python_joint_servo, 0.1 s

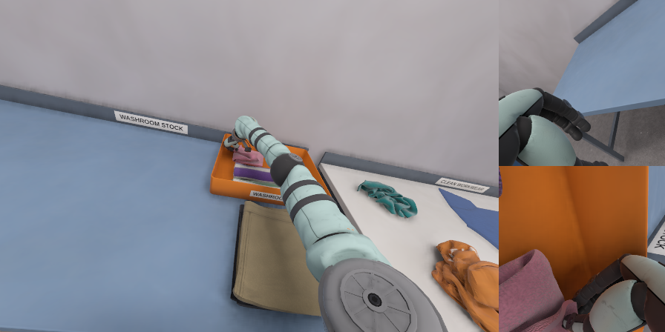R joints 83 61 -52 29 96 -62 -54, 719 -577 833, 16 -64 -76, 75 57 -32, 2, tips 12 30 104, 16 44 105, 4 46 105. L joints 92 121 -62 122 107 -59 49, 500 401 1013, 18 0 -98, -98 1 -18, 36, tips 13 -15 105, 17 -63 105, 3 -63 105. Torso joints 126. Base. Head -46 23. Camera 215 -66 1246, 50 -66 -56, -68 -70 21
right.servo_j([1.452, 1.071, -0.904, 0.501, 1.677, -1.083, -0.945])
right.gripper.move(0.002)
right.move_thumb(0.012, 0.030, 0.104)
right.move_index(0.016, 0.044, 0.105)
right.move_middle(0.004, 0.046, 0.105)
left.servo_j([1.597, 2.119, -1.086, 2.125, 1.874, -1.034, 0.859])
left.gripper.move(0.036)
left.move_thumb(0.013, -0.015, 0.105)
left.move_index(0.017, -0.063, 0.105)
left.move_middle(0.003, -0.063, 0.105)
torso.move(0.126)
base.move(0.000, 0.000, 0.000)
head.move(-0.798, 0.401)

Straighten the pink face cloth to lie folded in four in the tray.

right.servo_j([1.449, 1.075, -0.903, 0.504, 1.678, -1.084, -0.946])
right.gripper.move(0.000)
right.move_thumb(0.014, 0.044, 0.099)
right.move_index(0.017, 0.034, 0.101)
right.move_middle(0.004, 0.040, 0.103)
left.move_index(0.017, -0.064, 0.105)
